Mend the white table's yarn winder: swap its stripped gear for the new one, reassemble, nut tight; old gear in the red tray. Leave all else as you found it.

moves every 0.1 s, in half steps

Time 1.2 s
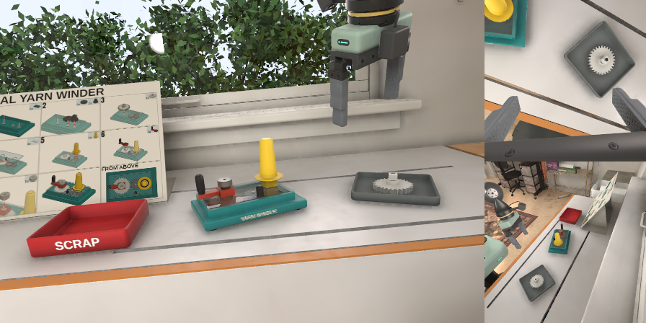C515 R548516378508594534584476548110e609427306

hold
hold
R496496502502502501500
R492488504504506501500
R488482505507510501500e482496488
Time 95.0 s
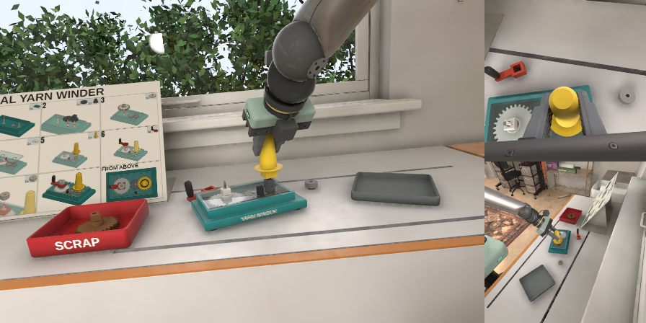C515 R508535405479572566595500530029e582435333

R497510500
R500510500
R500510500
R500510500
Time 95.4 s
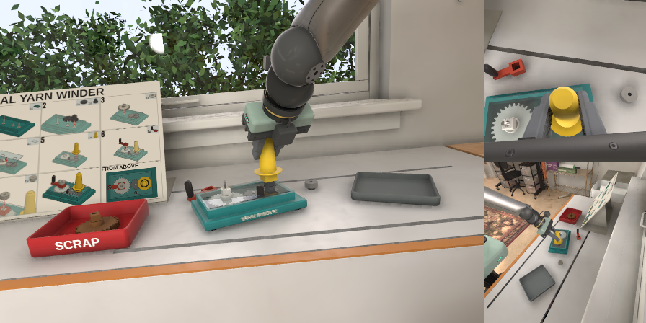C515 R508537405479572566595500530029e582436335

R500510500
R500510500
R500510500
R500510500
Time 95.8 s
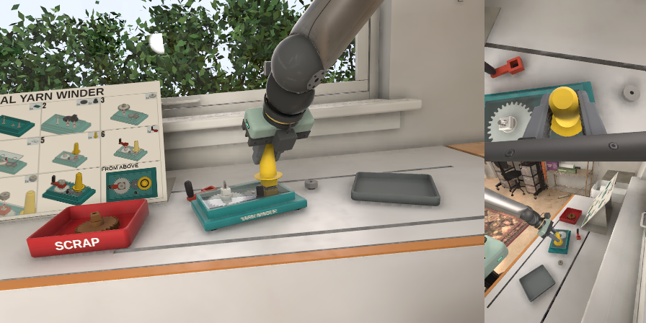C515 R508539405479572566595500530029e581437336

hold
hold
R500500500500500500500
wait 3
R500500500500500500523
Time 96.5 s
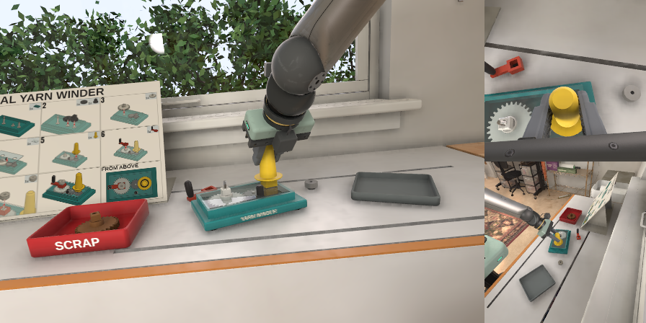C515 R508539405479572566595500530029e581437337

hold
hold
hold
hold
R500484500
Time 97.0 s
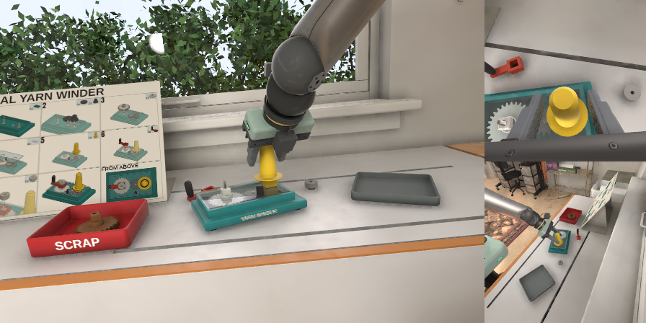C515 R508539405479572566595500530052e581437337

R498464499
R494438501
R486418504500498500500
R470416509500494500500
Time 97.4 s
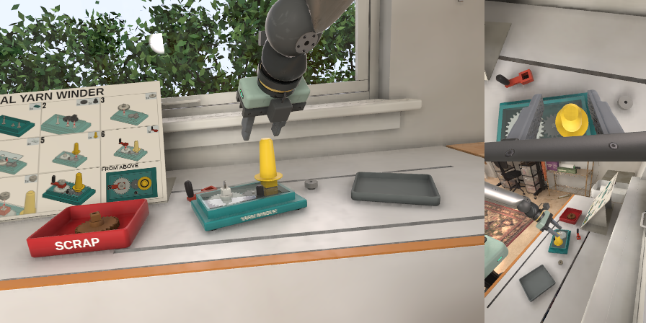C515 R505524406478572566595500532052e584433330

R452430515500492500484
R434464521500488500500
R419498524500484500500
R412528526502484501500
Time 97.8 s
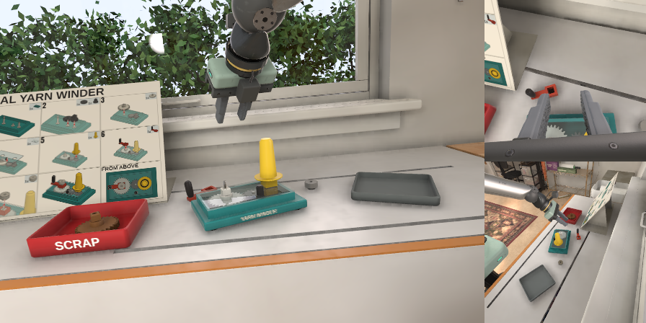C515 R489519411472572563591500541036e581437335

R413548524502484501500
R417560523502484501500
R423566522502486501500e451558560
R431570518502488501500
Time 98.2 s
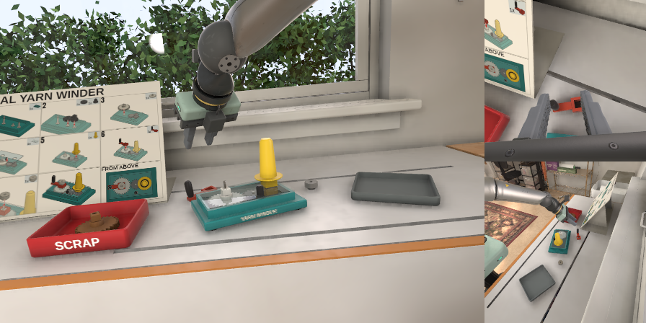C515 R472532415465572560586500551036e570448350

R443574516502488501500
R464564509
R482548506502496501500
R493528502
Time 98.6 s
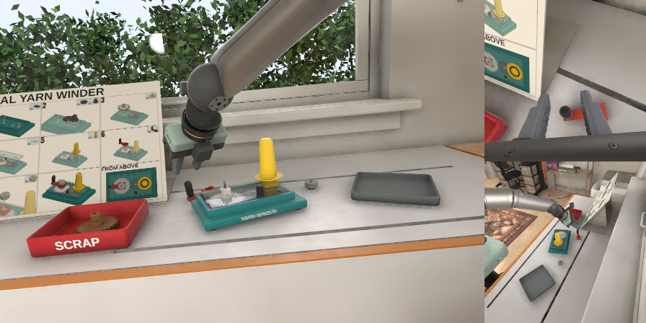C515 R465544417462571559584500555036e562458356

hold
hold
hold
R502514501
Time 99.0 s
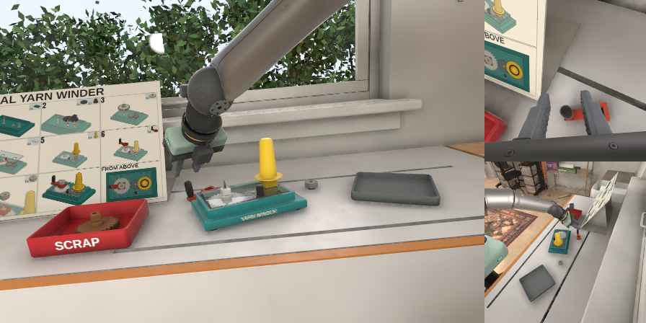C515 R464545417461571559583500555036e561458356

R503528500
R501538498499500502500
R500538500
R500534500
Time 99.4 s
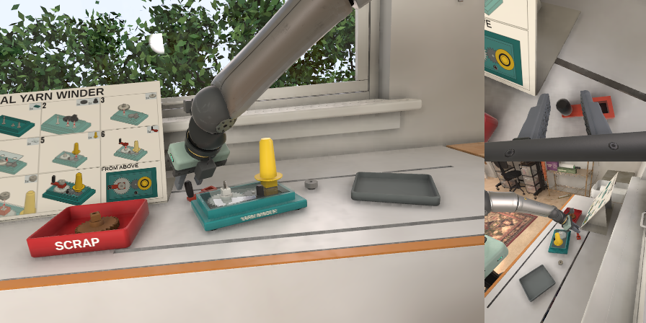C515 R465554418461571559583501555036e559461358

R500524500
R500510500
R500504500
hold
R500500500500500500464
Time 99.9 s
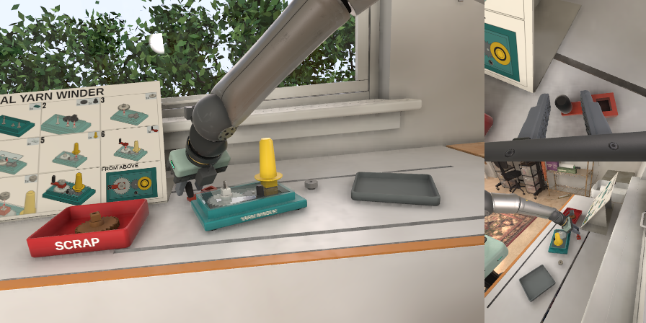C515 R465556417461571559583501555036e558463359

hold
hold
hold
R500498500
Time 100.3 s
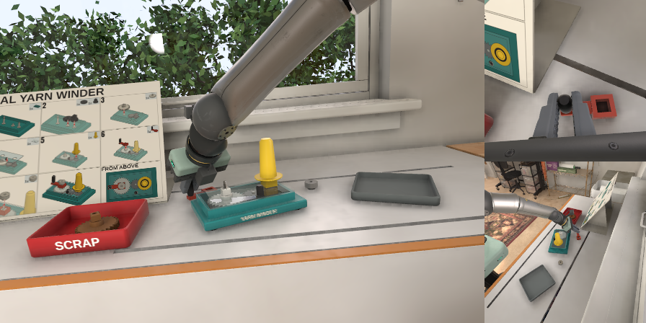C515 R465555418461571559583500555015e558462358

R500486500
R500476500
R500474500
R500482500
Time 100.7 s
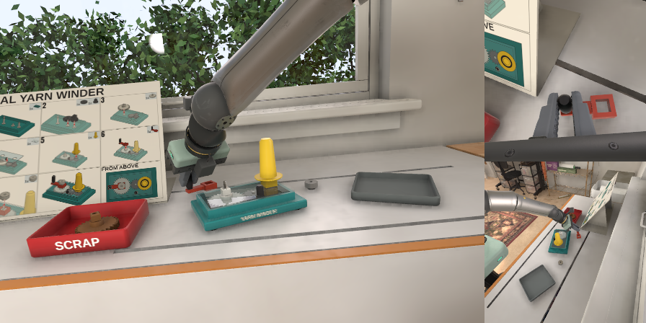C515 R465551417461571559583501555015e559460357

R500492500
hold
hold
R504486493500502500500
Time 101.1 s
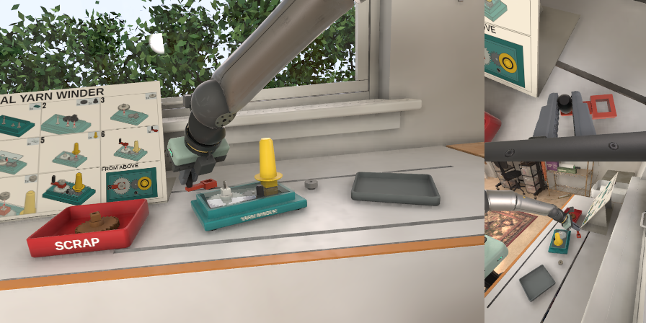C515 R465550417461571559584501555015e560460357

R508472481500504500500e510482488
R515460463501510498500e513468475
R523458447501514498500
R528456435500518500500
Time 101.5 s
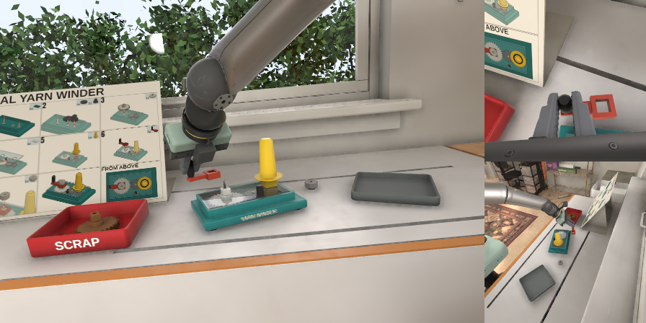C515 R469541408466570562588500548015e562453351

R530460432500520500500
R529470433501518498500
R527482439500516497500
R519500458498512499500
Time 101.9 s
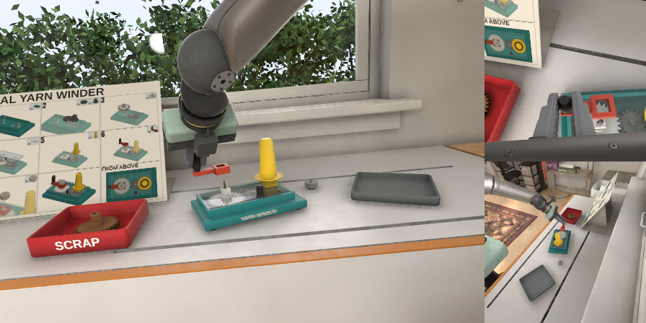C515 R474535395474570566593500537015e564445341

R511514478500506500500
R504514493
hold
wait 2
R500502500
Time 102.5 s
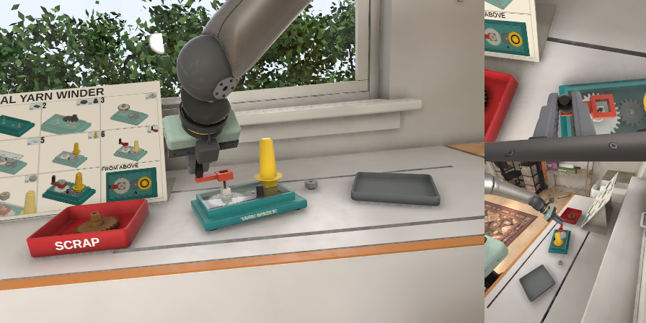C515 R476538392476570567594500535015e563444340

R501504498
R501508498497500500500
R500510500
R500510500500500500500
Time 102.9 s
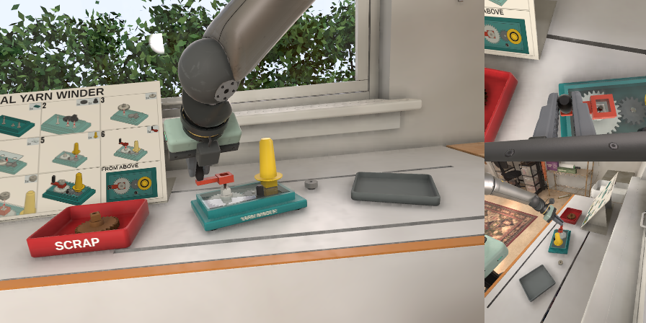C515 R476539392475571566594500535015e563445340

R500508500
R500510500
R500510500
R500510500
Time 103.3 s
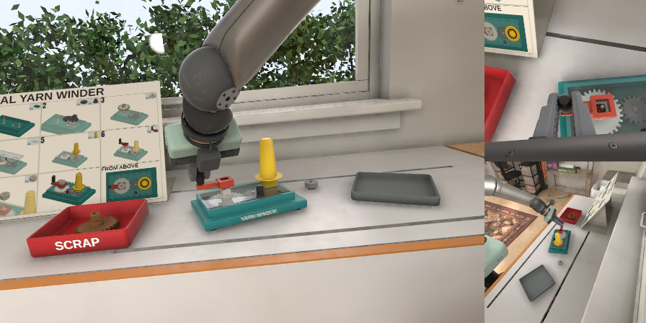C515 R476541392475571566594500535015e562446341

R500510500
R500510500
R500510500
R500510500
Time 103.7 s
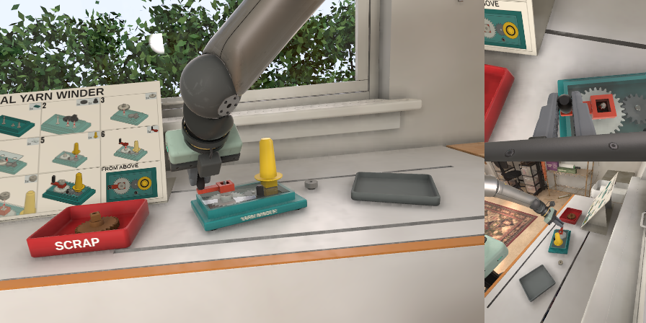C515 R476543392475571566594500535015e561447342

R500510500
R500510500
R500510500
R501508498
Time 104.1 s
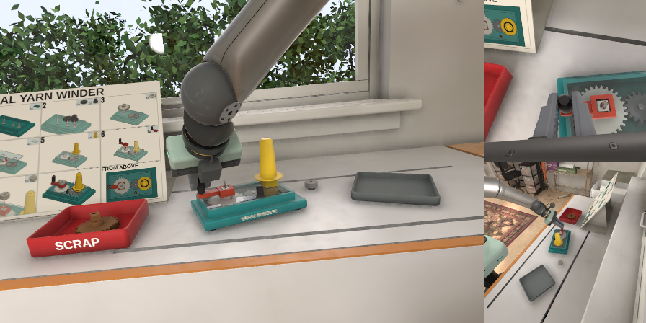C515 R476545392475571566594500535015e560447342

R501506498
hold
hold
R500500500500500500500
hold
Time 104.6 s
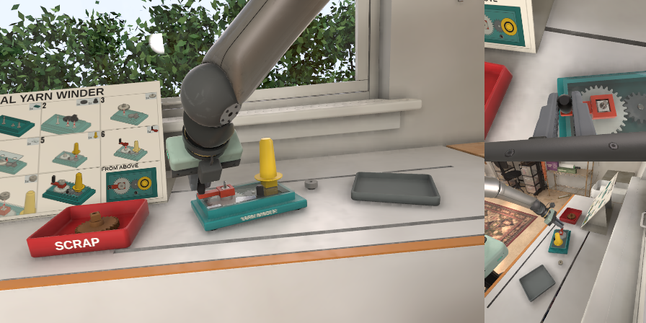C515 R476545392475570567594499535015e560447342

hold
hold
R500500500500500500522
hold
hold
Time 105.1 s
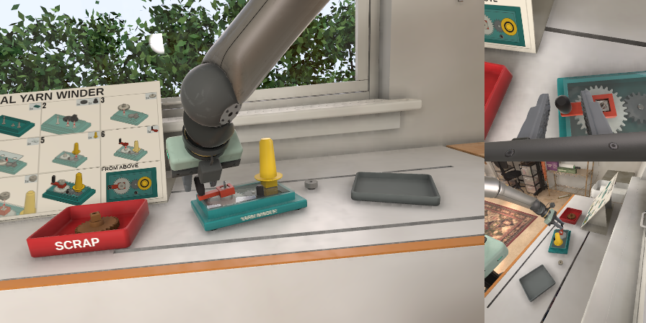C515 R476545392475570567594499535037e560447342

hold
R500494500
R502478501497500500500
R507454504494502501500
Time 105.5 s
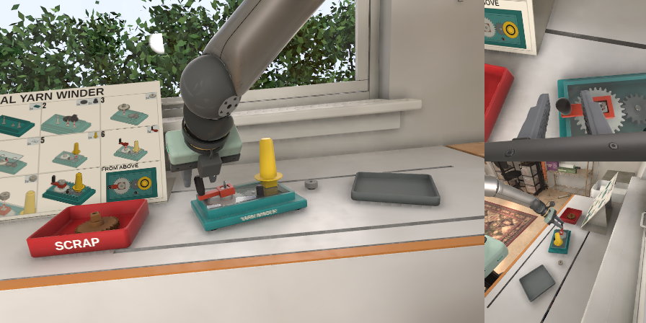C515 R476542392476571566594500535037e561446341

R521430509493504499500
R534422518487506497500
R552430527480508496500
R567446534473510496500
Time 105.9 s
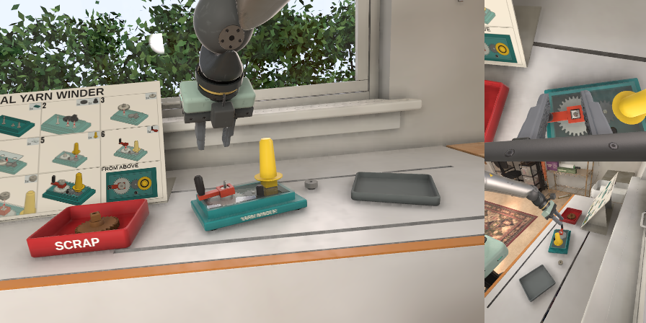C515 R484528396480578560595502531037e572439337

R578464538468512495500
R581480540467514493500
R584492540467514493500e549510535
R584502540467514493500
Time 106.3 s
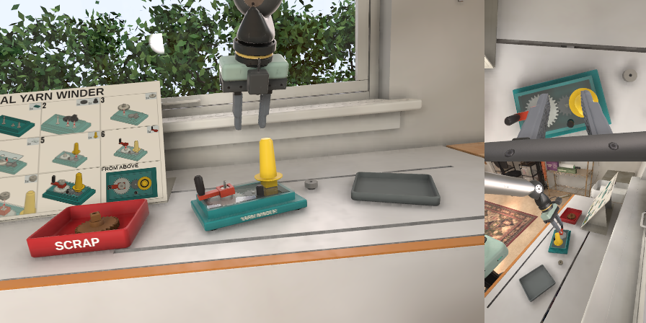C515 R504522406489592538598504519037e584439341

R585512541467514493500
R582522539468512492500
R582534539469512493500
R576548536471514494500
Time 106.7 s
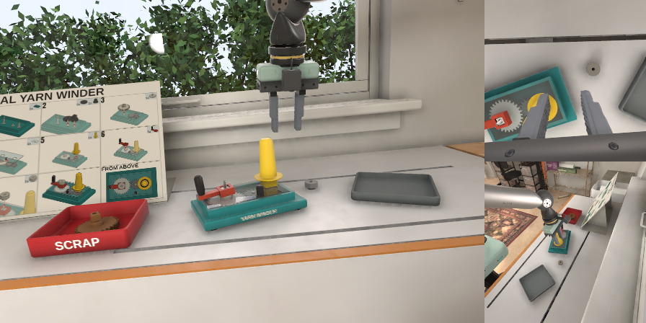C515 R522528414496599515600502508037e592444351

R567564532474512494500
R552578525478508495500
R536588516484506497500
R520582511491504498500
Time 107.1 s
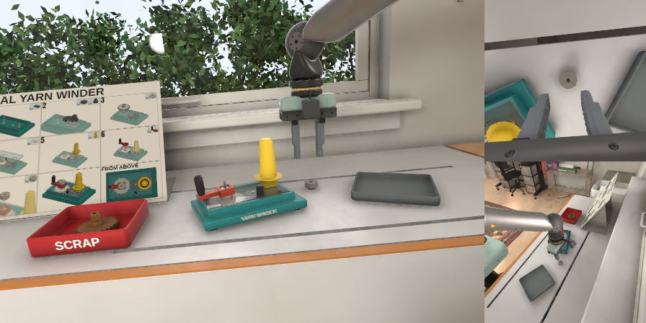C515 R532546419500600500600500502037e596454362

R509562505
R503540500
R501518498
hold
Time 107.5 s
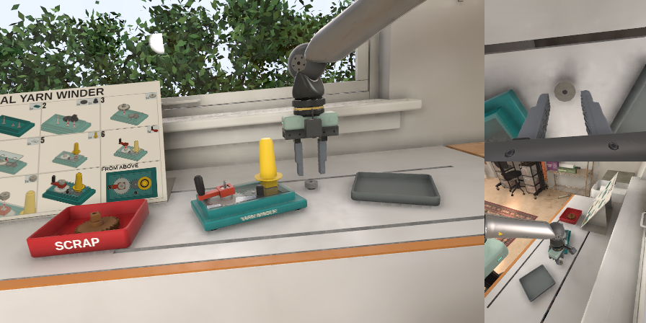C515 R533553419500600500600500502037e596457365

hold
hold
R499518502
R499536502500498500500
R499538502
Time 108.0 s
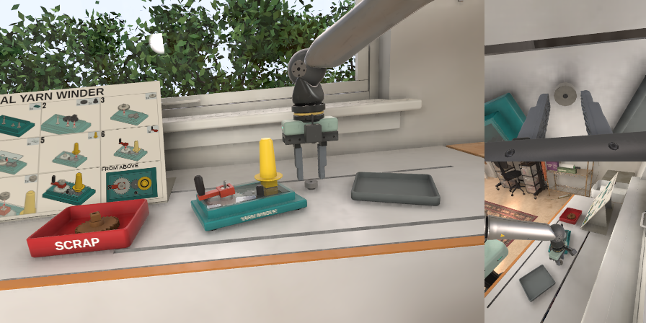C515 R533557420500600499600500502037e595459367

R500528500
R500516500
hold
R500500500
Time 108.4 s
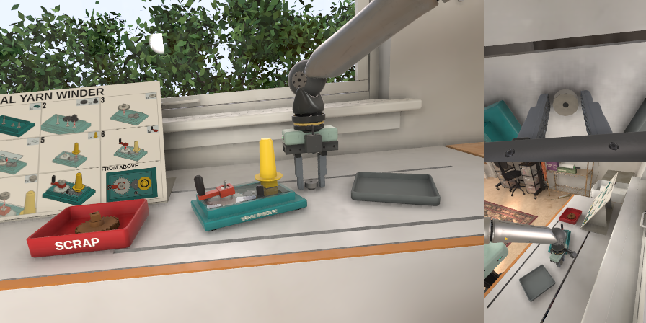C515 R533561420500600500600500503037e594461368

R500500500500500500464
hold
hold
hold
R500498500
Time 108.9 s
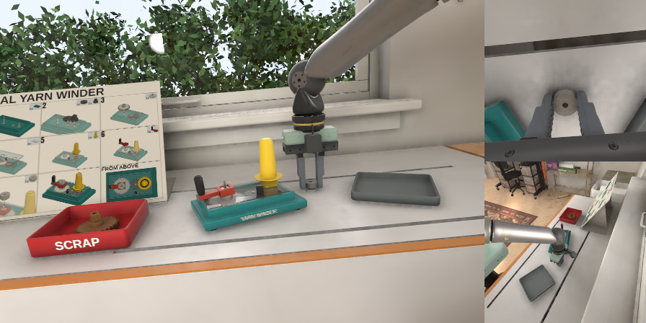C515 R533561420500600500600500503026e594461368

R500488500
R500476500
R500474500
R502478501
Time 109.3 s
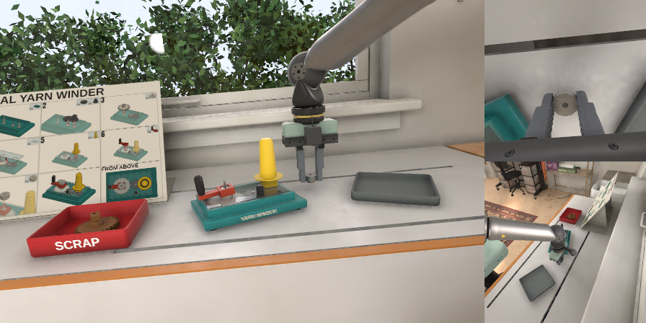C515 R533556420500600500600500503026e595459367

R502488501
R500496500
hold
hold
R498478499
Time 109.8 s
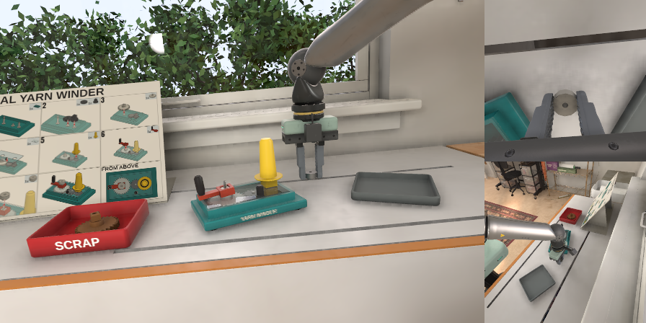C515 R533555420500600500600500503026e595458366

R497454497
R491430492500498500500
R480416489500496500500
R467410481500492500500
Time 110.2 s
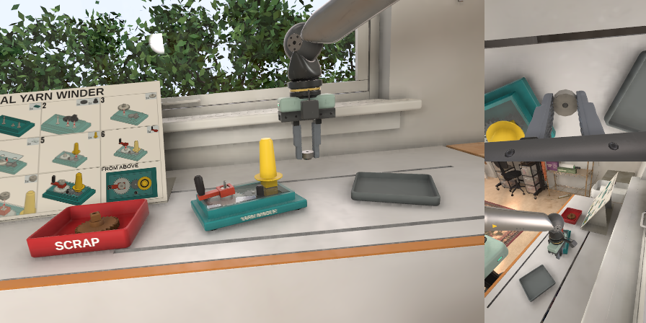C515 R531541418500600500600500504026e595453362

R452416474500488500500
R440428466500486500500
R429438460500484500500
R420454455500482500500
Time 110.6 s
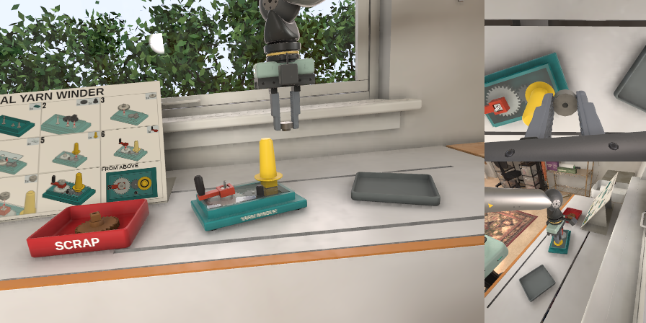C515 R518524411500600500599500515026e589450357

R414468453500482500500
R413486452500482500500
R414504453500480500500
R420532458500482500500e452528515
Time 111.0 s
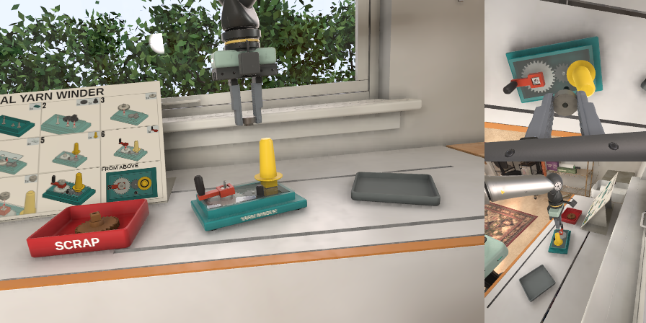C515 R499521400500600500596500529026e577452357

R434560464500486500500
R455580476500490500500
R474584484502494501500
R489570494
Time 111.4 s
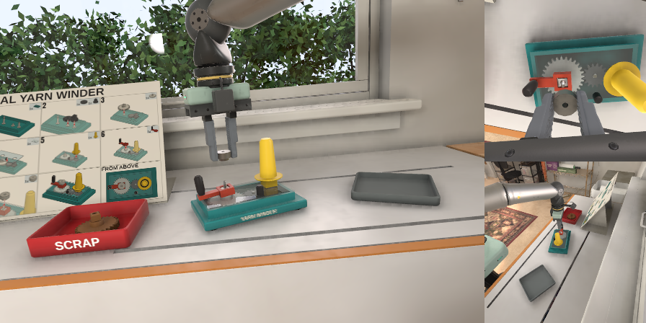C515 R488537394500600500593499537026e570459361

R498546499
R500524500
R500506500500498500500
R500500500
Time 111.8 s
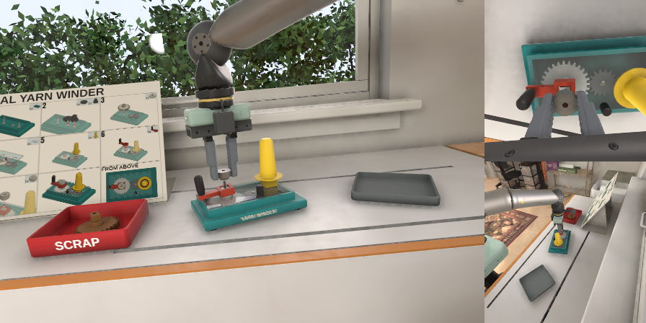C515 R487543394500600501593500537026e569461363

R500500500500500500500
hold
R500502500
R500506503
R500508503497500500500
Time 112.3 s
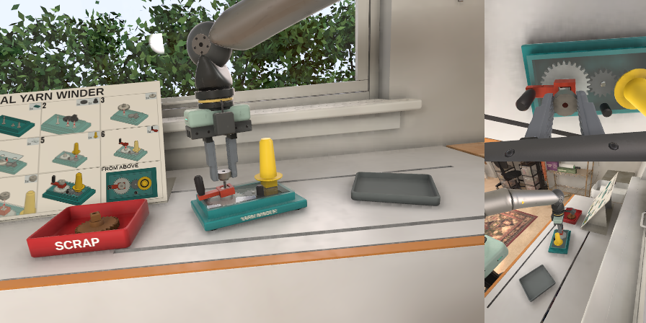C515 R487544394500600501593500537026e569461363

R500508500
R500508500500500500500
R500508500
R500508500
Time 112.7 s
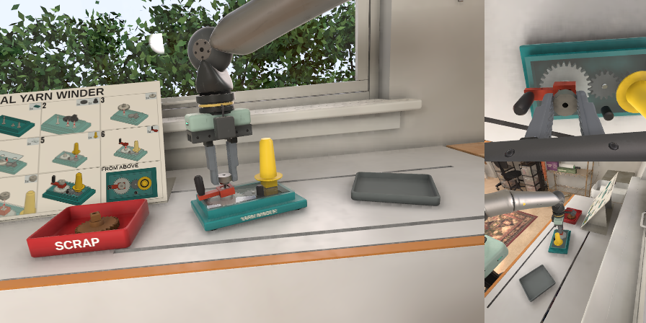C515 R487546394500600500593500537026e569462364

R500506500
hold
hold
R499502502
R499502502500508500500
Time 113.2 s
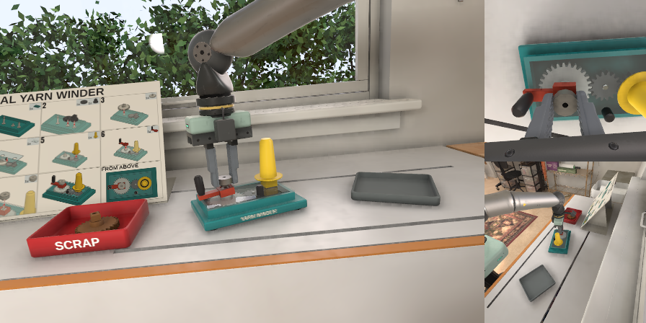C515 R487547394500600500593500537026e568462364

R499502502502544501500
R499502502502582501500
R500502500500598500500
R499502502500600500500
